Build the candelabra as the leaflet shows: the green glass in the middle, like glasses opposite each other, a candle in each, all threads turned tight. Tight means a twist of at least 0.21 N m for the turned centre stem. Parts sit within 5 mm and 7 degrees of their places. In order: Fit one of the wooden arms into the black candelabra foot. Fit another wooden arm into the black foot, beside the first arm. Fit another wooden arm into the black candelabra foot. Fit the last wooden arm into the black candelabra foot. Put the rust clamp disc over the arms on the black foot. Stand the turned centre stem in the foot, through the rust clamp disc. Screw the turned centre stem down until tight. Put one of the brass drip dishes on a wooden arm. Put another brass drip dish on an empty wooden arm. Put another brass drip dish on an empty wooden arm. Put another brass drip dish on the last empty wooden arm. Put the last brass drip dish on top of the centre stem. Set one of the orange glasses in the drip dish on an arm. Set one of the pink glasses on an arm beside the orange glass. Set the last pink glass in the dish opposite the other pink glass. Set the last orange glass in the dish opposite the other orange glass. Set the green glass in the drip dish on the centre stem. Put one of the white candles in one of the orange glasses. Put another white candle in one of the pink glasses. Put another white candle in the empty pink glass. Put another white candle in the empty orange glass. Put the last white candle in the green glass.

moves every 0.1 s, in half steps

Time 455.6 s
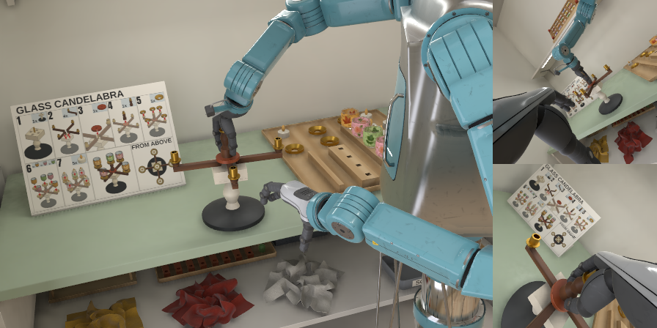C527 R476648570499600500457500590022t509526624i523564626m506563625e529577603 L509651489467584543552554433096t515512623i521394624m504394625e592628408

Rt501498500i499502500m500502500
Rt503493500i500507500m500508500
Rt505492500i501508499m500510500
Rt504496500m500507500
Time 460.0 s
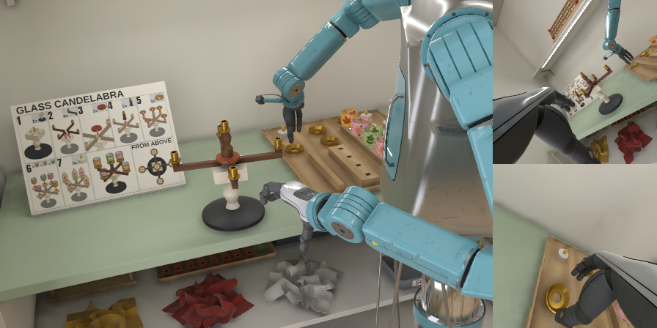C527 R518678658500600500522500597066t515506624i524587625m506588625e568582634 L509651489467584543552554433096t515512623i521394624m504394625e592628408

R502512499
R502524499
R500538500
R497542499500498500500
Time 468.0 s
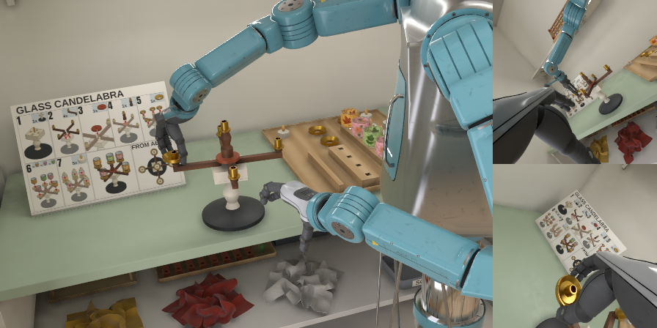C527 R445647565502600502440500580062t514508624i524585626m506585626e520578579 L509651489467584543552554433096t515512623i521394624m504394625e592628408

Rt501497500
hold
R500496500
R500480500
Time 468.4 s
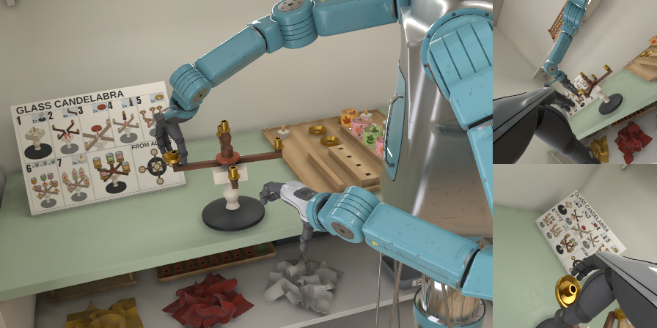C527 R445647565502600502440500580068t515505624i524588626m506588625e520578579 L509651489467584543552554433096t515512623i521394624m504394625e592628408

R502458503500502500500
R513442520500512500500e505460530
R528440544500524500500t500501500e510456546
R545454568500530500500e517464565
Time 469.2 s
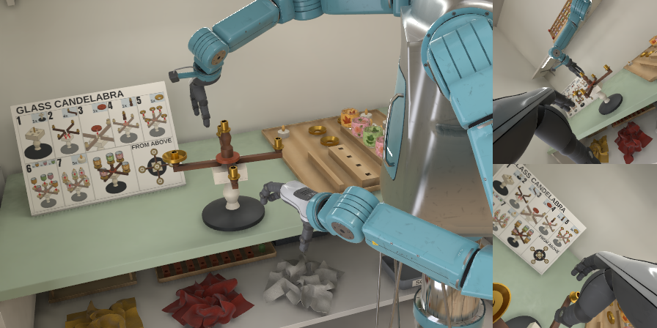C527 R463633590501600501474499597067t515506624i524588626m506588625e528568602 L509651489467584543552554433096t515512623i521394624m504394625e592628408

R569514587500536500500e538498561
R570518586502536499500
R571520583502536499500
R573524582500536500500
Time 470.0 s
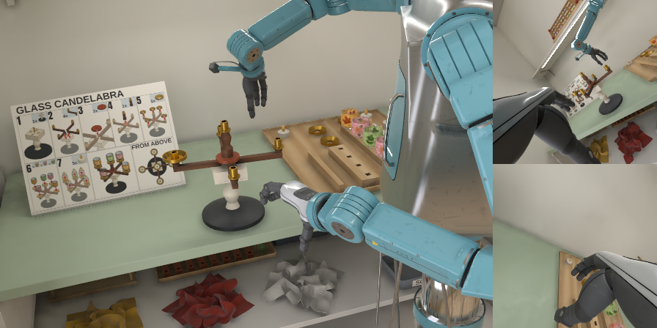C527 R493643624500600501524499597067t515506624i524588626m506588625e549571626 L509651489467584543552554433096t515512623i521394624m504394625e592628408

R575534574500536500500e552508534
R576538573500536500500
R575540571500536500500
R577542570500536500500
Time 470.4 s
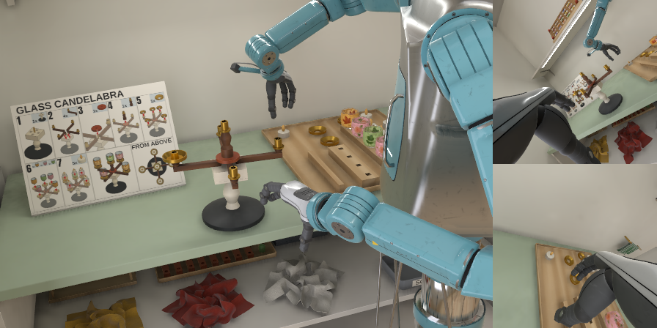C527 R512652641500600501553499585067t515506624i524588626m506588625e561574633 L509651489467584543552554433096t515512623i521394624m504394625e592628408

R577544567500534500500
R576546565500534500500
R578548564500536500500
R577550563500536500500
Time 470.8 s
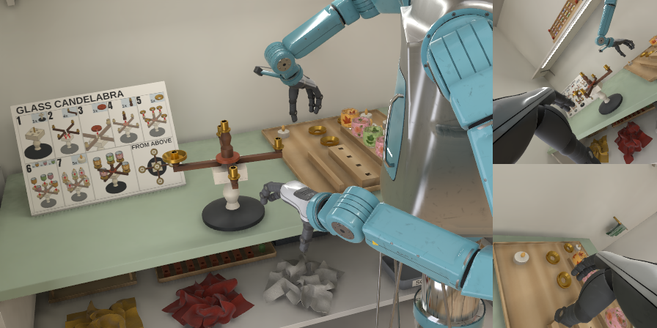C527 R527661654500600500571500571067t515506624i524588626m506588625e571577636 L509651489467584543552554433096t515512623i521394624m504394625e592628408

R577554558500536500500
R573556553500534500500e513514501
R566556548500530500500
R546548535500520500500
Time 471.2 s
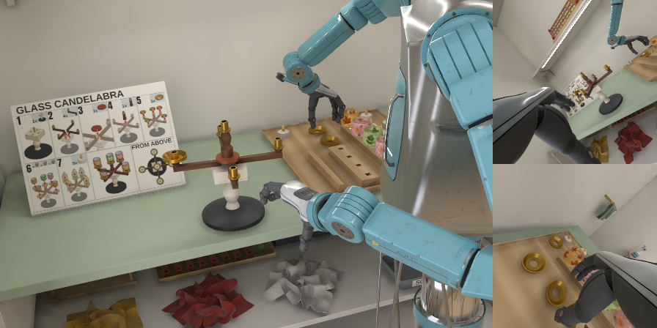C527 R544675667500600500587500549067t515506624i524588626m506588625e574580637 L509651489467584543552554433096t515512623i521394624m504394625e592628408

R528538518500510500500
R511520507
R504506502
hold
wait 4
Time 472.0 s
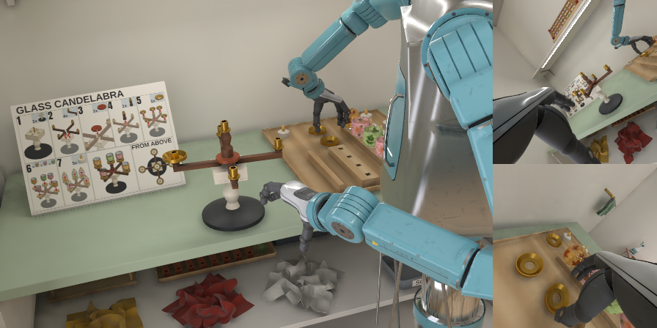C527 R546679668500600500589500546067t515506624i524588626m506588625e574583636 L509651489467584543552554433096t515512623i521394624m504394625e592628408

R499512498
R499526498500502500500
R497538499
R498542501
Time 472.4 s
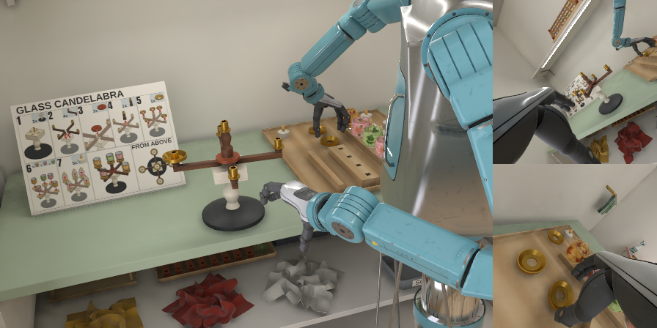C527 R546682668500600500589500546067t515506624i524588626m506588625e571586634 L509651489467584543552554433096t515512623i521394624m504394625e592628408

R500536500
R502526499t500503500i500498500m500497500
R500516500t500505500i500496500m500495500
Ri500496500m500495500
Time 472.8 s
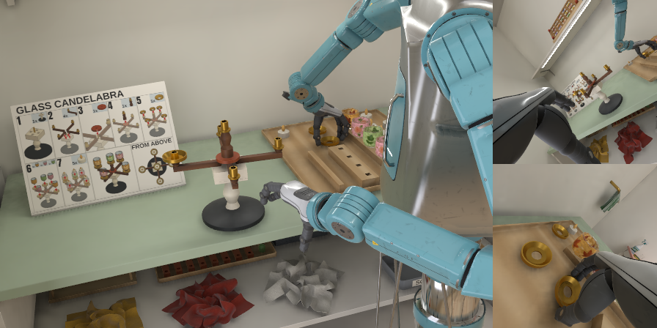C527 R546690668500600500589500546062t515508624i524586626m506585626e569591632 L509651489467584543552554433096t515512623i521394624m504394625e592628408

Rt500504500i500496500m500495500
Rt500504500i500495500m500495500
R500500500t500504500i500495500m500495500
Rt500499500i500495500m500500499
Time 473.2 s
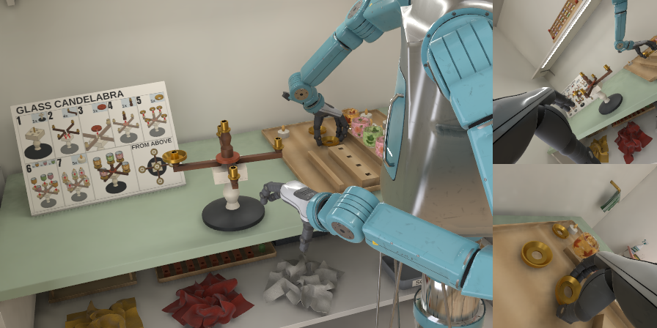C527 R546690668500600500589500546055t515511624i524581626m506581626e569591632 L509651489467584543552554433096t515512623i521394624m504394625e592628408

Rt500502500i500499500m500499500
Rt500507499i500499499m500497499
Rt500508500
Rt500508500i499497500m500496500
Ri499496500m500495499
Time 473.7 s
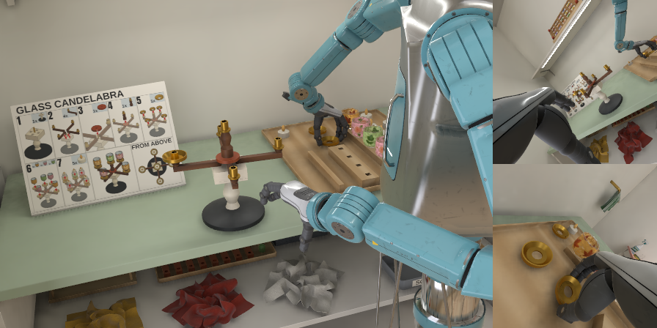C527 R546690668500600500589500546053t515512625i524581625m506581625e569591632 L509651489467584543552554433096t515512623i521394624m504394625e592628408

hold
R499498498
R498484497500498500500
R495466492500494500500
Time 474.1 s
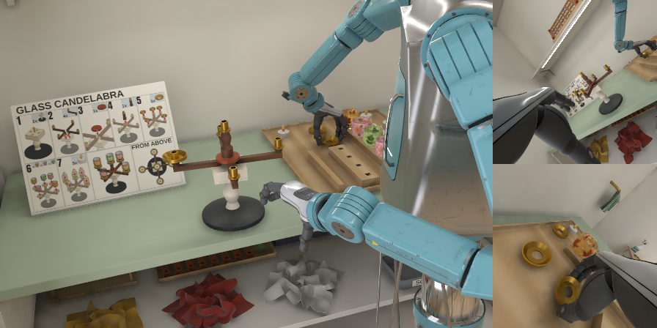C527 R546689668500600500589500546053t515512625i524580625m506580625e569590633 L509651489467584543552554433096t515512623i521394624m504394625e592628408

R485452469500486500500
R472444444500476500500
R463442426500470500500e514458515
R461442418500468500500e504464510
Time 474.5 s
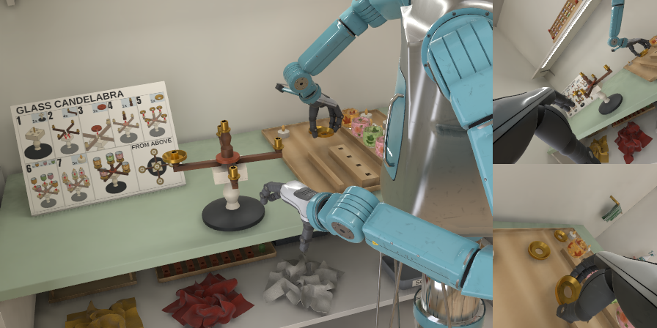C527 R540677657500600500580500560053t515512625i524580625m506580625e574581636 L509651489467584543552554433096t515512623i521394624m504394625e592628408

R460444417500466500500
R460446417500466500500
R457448416499466498500
R456448414497466499500
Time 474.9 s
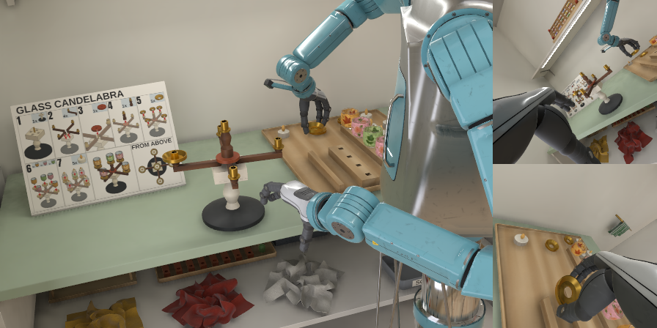C527 R531665639500600501562500578053t515512625i524580625m506580625e572577637 L509651489467584543552554433096t515512623i521394624m504394625e592628408

R457450413498468501500
R457450413500468500500
R457452413499468498500e451488481
R456452414499466498500
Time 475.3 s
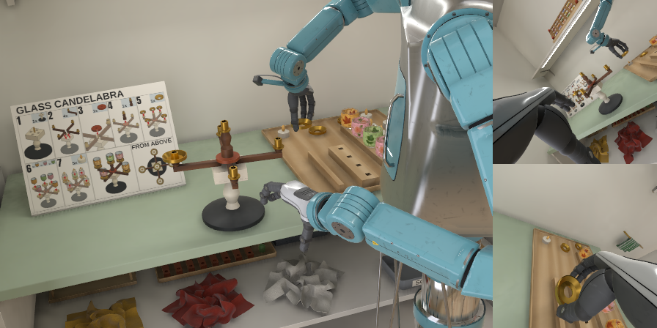C527 R522654620500600500541500591053t515512625i524580625m506580625e564575634 L509651489467584543552554433096t515512623i521394624m504394625e592628408

R456454414500466500500
R457454413500468500500
R456454412499468498500
R455456410498466501500e440484460
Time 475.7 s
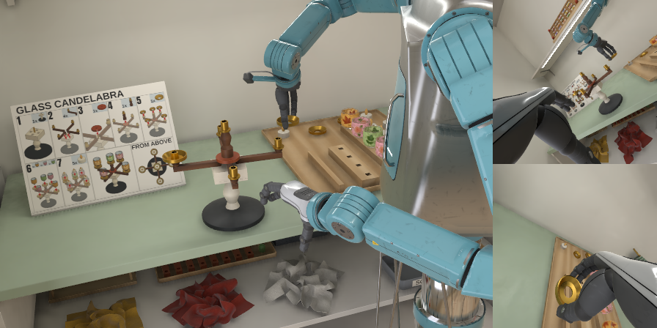C527 R514645604500600500520500598053t515512625i524580625m506580625e552573628 L509651489467584543552554433096t515512623i521394624m504394625e592628408

R456458412498466501500e438478454
R456458412500468500500e433456445
R455460410500468500500e432446434
R454462408500468500500e440448431
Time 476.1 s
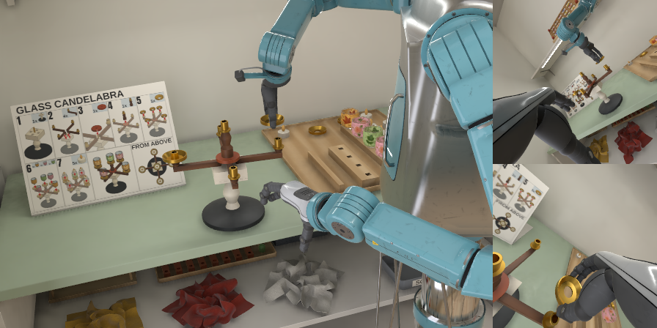C527 R503634582499600500492500600053t515512625i524580625m506580625e538565616 L509651489467584543552554433096t515512623i521394624m504394625e592628408

R454466408499466498500e447448427
R454470408499466498500e454458427
R453474407498468501500 Le500506500
R453482407498468501500
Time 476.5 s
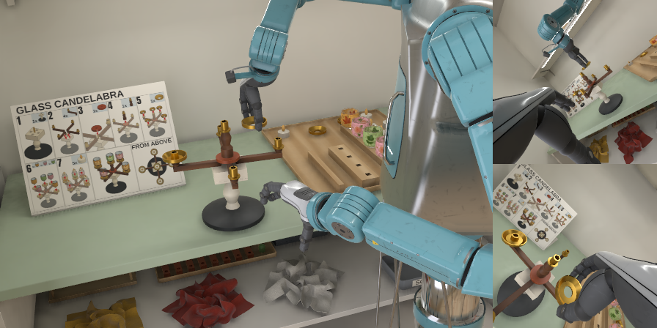C527 R493628562500600500467500595053t515512625i524580625m506580625e527557600 L509651489467584543552554433096t515512623i521394624m504394625e592627408

R453494407498466501500
R454510408500466500500e473506430
R464534428500470500500e479514440
R475550452498476501500e487534464
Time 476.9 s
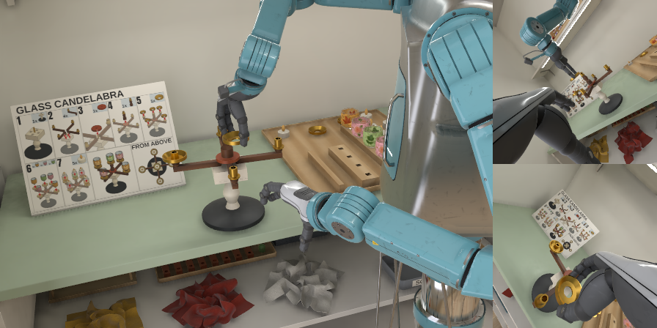C527 R483630543501600500446500584053t515512625i524580625m506580625e521558586 L509651489467584543552554433096t515512623i521394624m504394625e592628408

R487552475498484501500e493544485
R495544489498492501500e496532490
R499524498
R500508500
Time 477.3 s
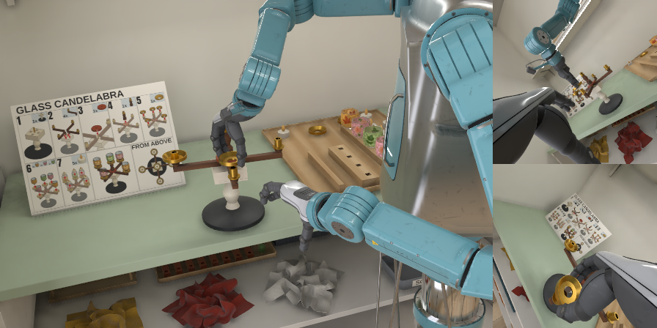C527 R481639539500600500439500579053t515512625i524580625m506580625e520565583 L509651489467584543552554433096t515512623i521394624m504394625e592628408

hold
hold
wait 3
R500502500
R500506500
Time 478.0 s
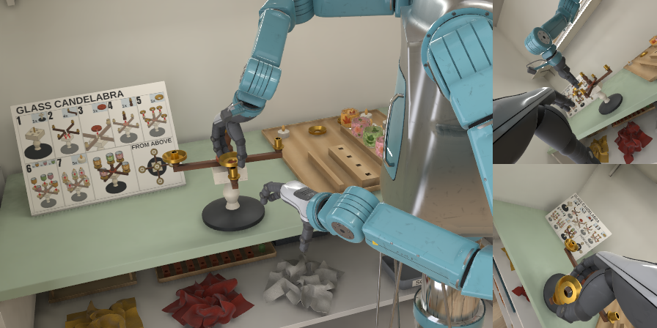C527 R482639539500600500439500580053t515512625i524580625m506580625e520565583 L509651489467584543552554433096t515512623i521394624m504394625e592628408

R502510499
R502510499
R500510500
R498510501
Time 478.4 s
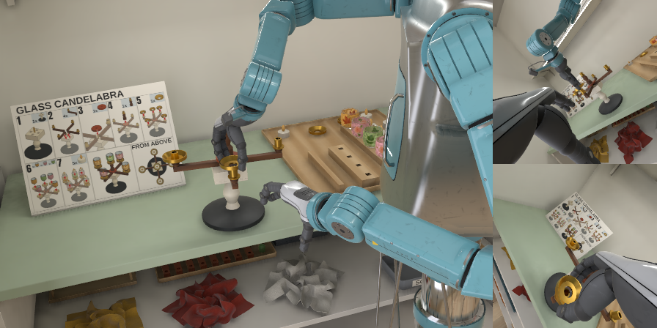C527 R482641539500600500439500580053t515512625i524580625m506580625e520566583 L509651489467584543552554433096t515512623i521394624m504394625e592628408

R500510500
R500510500
R500510500
R500510500
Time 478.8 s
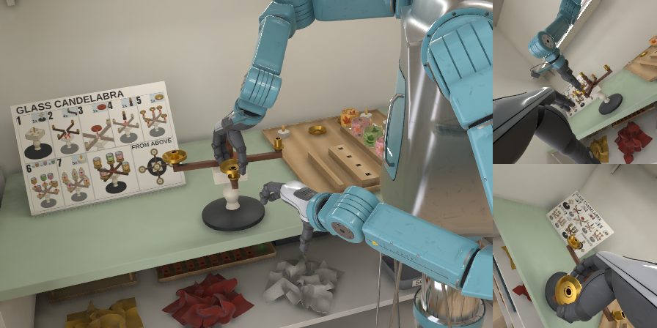C527 R482644539500600500439500580053t515512625i524580625m506580625e520568582 L509651489467584543552554433096t515512623i521394624m504394625e592628408

R500510500
R500510500
R500510500
R500510500
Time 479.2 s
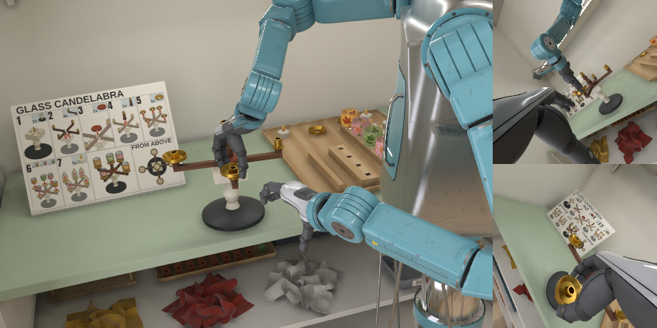C527 R482646539500600500439500580053t515512625i524580625m506580625e520569582 L509651489467584543552554433096t515512623i521394624m504394625e592628408

R500510500
hold
R500502500
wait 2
Rt500504500i500498500m500498500
Rt500501500i500499500m500499500
Rt500499500i500501500m500501500
Rt500498500i500502500m500502500
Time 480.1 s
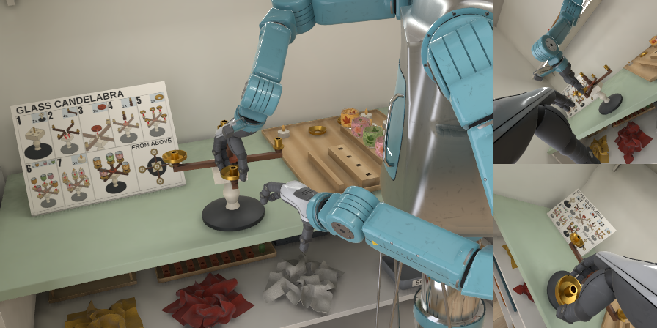C527 R482647539500600500439500580055t515511625i524581625m506581625e520570582 L509651489467584543552554433096t515512623i521394624m504394625e592628408

Rt500498500i500503500m500502500
Rt500497500i500503500m500503500
Rt500495500i500506500m500506500
hold
hold
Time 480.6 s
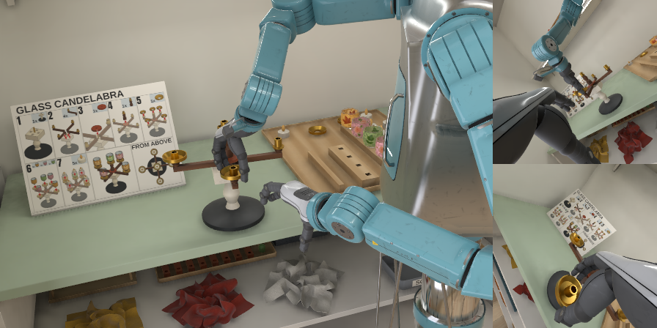C527 R482647539500600500439500580066t515506625i524587625m506587625e520570582 L509651489467584543552554433096t515512623i521394624m504394625e592628408

hold
R500490500
R500470500
R499446503500502500500
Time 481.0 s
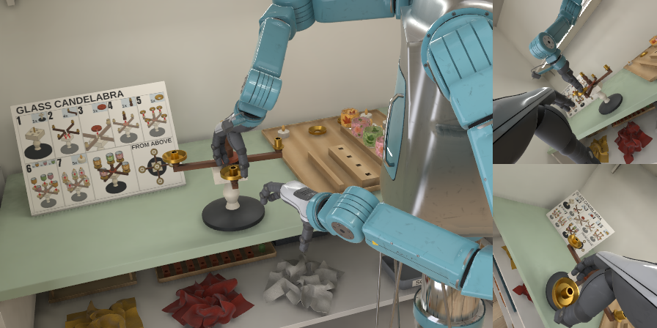C527 R482644539500600500439500580068t515505625i524588625m506588625e520569582 L509651489467584543552554433096t515512623i521394624m504394625e592628408

R499424510500508500500e502454511
R495412527499516498500e508444524
R491412550499518498500
R490428575500518500500i500499500
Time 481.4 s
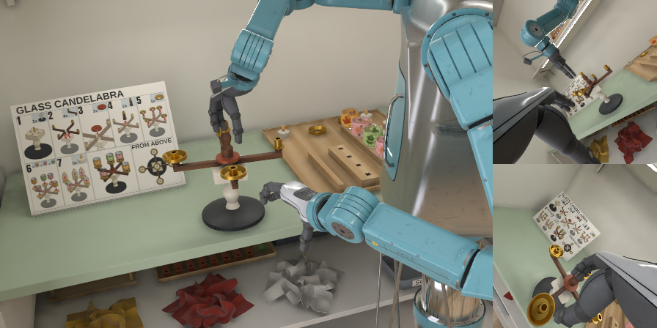C527 R481627545500600499447501585068t515505625i524588625m506588625e522558588 L509651489467584543552554433096t515512623i521394624m504394625e592628408

R493452594502520499500t500504500i500497500m500498500
R495472605502520499500t500499500i500499500m501500500
R498488610500520500500t500500499i500501500e536486569
R502502609500520500500t500499500m500501500
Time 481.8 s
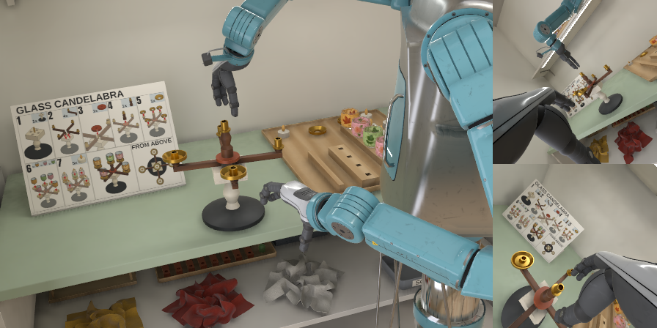C527 R479620567500600499460501592066t515505625i524587625m507587625e529554603 L509651489467584543552554433096t515512623i521394624m504394625e592628408

R507512609502520499500
R511520609502520499500
R516524608500518500500
R519528606500518500500e547508553
